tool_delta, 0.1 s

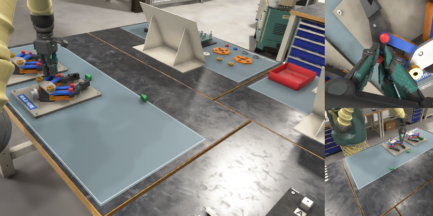R -432 574 1125, 1 100 1, -17 2 -99, 11. Base. Camera 648, 5 54 84, 100 -9 0

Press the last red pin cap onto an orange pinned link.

R500500499500500500489 B500500500
